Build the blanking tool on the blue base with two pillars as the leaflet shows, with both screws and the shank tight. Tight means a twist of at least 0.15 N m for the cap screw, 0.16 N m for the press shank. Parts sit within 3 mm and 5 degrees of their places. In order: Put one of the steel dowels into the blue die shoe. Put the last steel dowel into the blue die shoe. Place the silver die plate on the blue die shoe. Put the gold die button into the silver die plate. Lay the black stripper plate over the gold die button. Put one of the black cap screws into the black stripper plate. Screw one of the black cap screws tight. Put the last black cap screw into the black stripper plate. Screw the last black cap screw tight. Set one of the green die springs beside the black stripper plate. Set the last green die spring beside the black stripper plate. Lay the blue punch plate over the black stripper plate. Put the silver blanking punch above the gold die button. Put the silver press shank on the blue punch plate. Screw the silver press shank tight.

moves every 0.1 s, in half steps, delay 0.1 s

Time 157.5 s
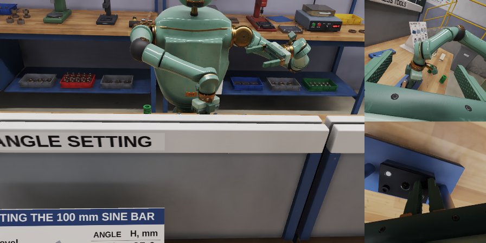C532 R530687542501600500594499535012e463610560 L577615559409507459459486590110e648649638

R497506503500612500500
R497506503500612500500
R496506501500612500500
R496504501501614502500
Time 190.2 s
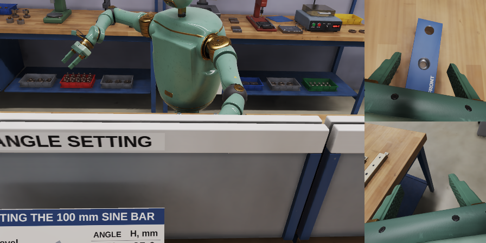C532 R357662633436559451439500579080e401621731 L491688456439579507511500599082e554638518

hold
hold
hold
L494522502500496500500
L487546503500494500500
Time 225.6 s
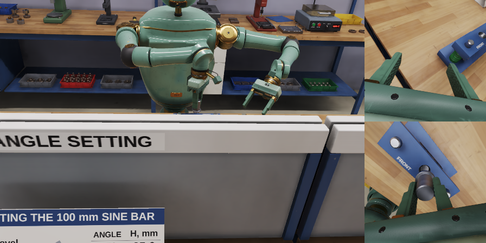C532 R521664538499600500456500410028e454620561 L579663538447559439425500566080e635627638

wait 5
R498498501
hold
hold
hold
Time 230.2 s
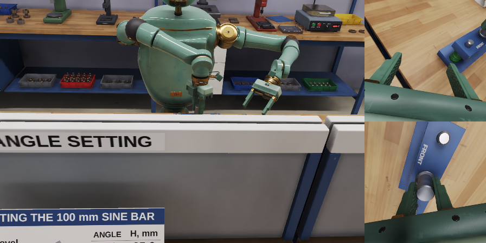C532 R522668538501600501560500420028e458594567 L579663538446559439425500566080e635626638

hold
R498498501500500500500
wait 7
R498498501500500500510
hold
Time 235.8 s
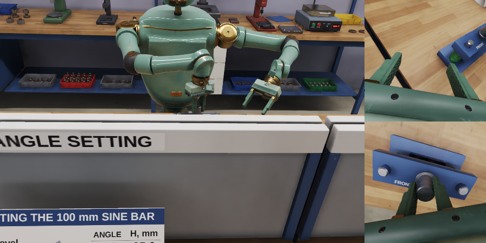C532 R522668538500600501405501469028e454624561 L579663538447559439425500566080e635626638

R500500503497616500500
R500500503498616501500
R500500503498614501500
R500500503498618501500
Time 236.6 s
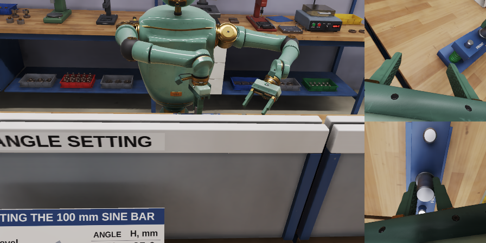C532 R522668538501600501484499599028e453609562 L579663538447559439425500566080e635626638

R501500502497614500500
R500500500497616500500
R500500500497616500500
R500500500497614500500e515462511
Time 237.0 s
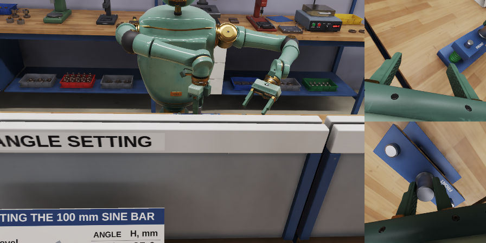C532 R522668538501600502565498576028e455602563 L579663538447559439425500566080e635626638

R499500498496612501500
R499500498497614503500e509476508
R497500500497614503500e507490505
R496500498497616503500e503494503
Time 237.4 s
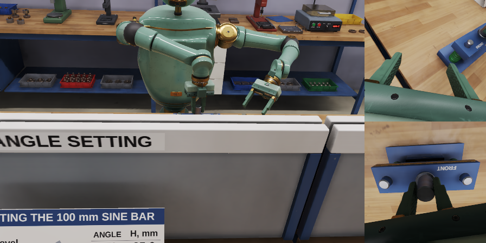C532 R522668539501600502600499501028e457597565 L579663538447559439425500566080e635626638

R496500498497616503500e505494503
R496500498497586503500
R496500498497538503500
R494500500497508503500
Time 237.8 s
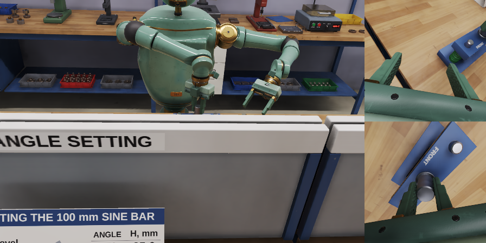C532 R523668538501600501577500436028e457596566 L579663538447559439425500566080e635626638

hold
R498498501500500500500
hold
hold
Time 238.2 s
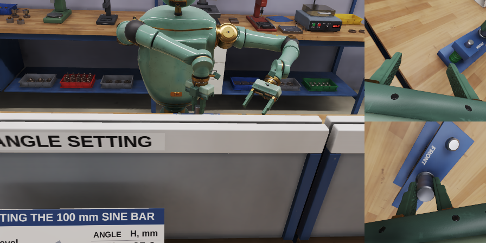C532 R523668538501600501575500434028e457596566 L579663538447559439425500566080e635626638

hold
hold
R498498501500500500500
hold
hold
hold
R498498501500500500510
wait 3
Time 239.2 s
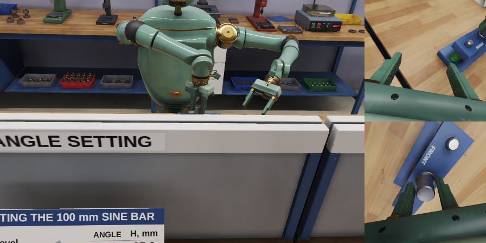C532 R522668538501600501575500434038e457596566 L579663538447559439425500566080e635626638

R500500500498484501500
R497500500500440503500
R494502500501402502500
R497502500500388500500
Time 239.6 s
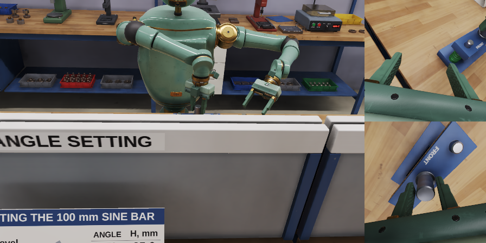C532 R522668538500600501591500459038e456599564 L579663538447559439425500566080e635626638

R498500501500384500500
R500500500501384502500
R500500500501388502500
R500500500501386502500
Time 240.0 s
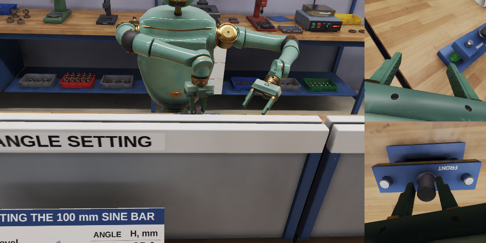C532 R522669538500600501590500543038e454608562 L579663538447559439425500566080e635626638

R501498502500386500500
R501500502500384500500
R500500503501386502500
R500500500500386503500
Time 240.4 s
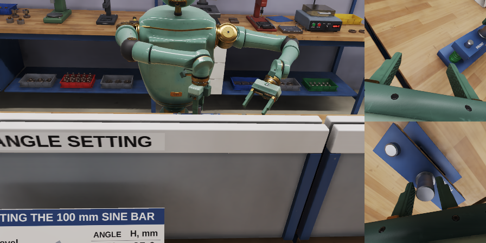C532 R522669538500600501526499597038e453615561 L579663538447559439425500566080e635626638

R500498500498386501500
R501498502500384500500
R500500503501386502500
R501500502501384502500
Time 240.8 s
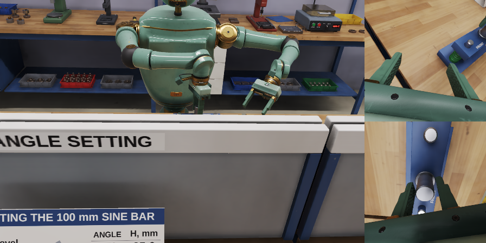C532 R522669538500600501444500583038e454622561 L579663538447559439425500566080e635626638

R501500502500384500500
R500498500498388501500
R498498501498388501500
R498500501501386502500
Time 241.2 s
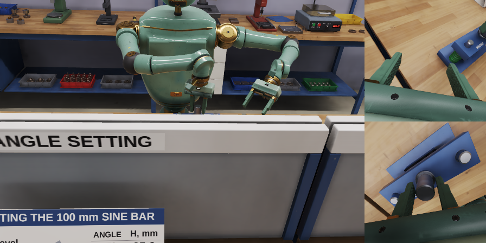C532 R522669538500600500401500511038e455629562 L579663538447559439425500566080e635626638

R500500500501384502500
R501498502500386500500
R501498502498386501500e507516505
R498500501500386503500e501502502
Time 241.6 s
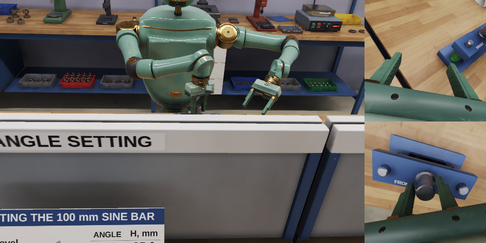C532 R522669538501600501427501432038e457634563 L579663538447559439425500566080e635626638

R498500501501384502500e499496498
R500498500501386502500
R500498500500400500500
R501500502500444500500
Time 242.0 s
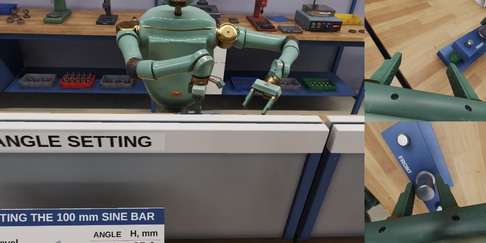C532 R522669538500600501503501400038e458636564 L579663538447559439425500566080e635626638

R498500501500482500500
hold
hold
R501500502500500500463
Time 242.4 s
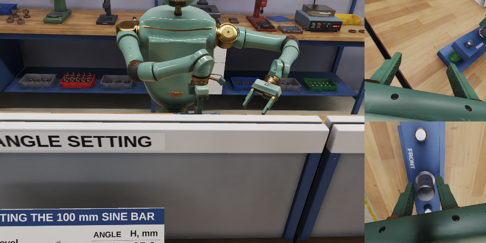C532 R522669538500600501519501402038e458636564 L579663538447559439425500566080e635626638

hold
hold
hold
R500498503500514500500
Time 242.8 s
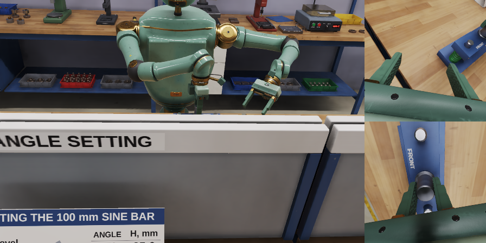C532 R522669538500600501519501402028e458636564 L579663538447559439425500566080e635626638

R498500501500558500500
R498500501499596498500
R500500503499612498500
R498500501499616498500
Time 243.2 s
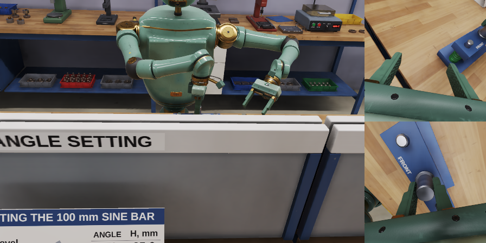C532 R522669538500600501460501408028e456631562 L579663538447559439425500566080e635626638

R498500501499614498500
R498500501497612500500
R498500501497612500500
R498500501499614498500
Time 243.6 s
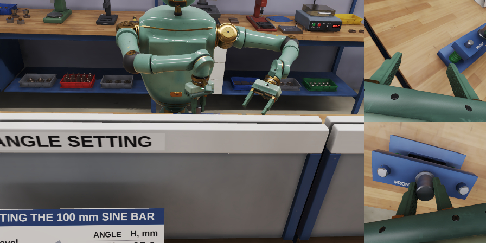C532 R522669538500600501405501470028e454624561 L579663538447559439425500566080e635626638

R498500501497614500500
R498500501497616500500
R498500501498614501500
R498500501498614501500
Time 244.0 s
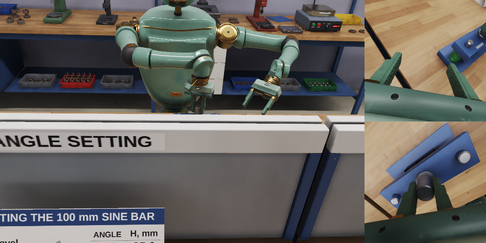C532 R522669538500600501415500553028e453617561 L579663538447559439425500566080e635626638

R498500501497612500500
R498500501497612500500
R498500501498614501500
R498500501498612501500
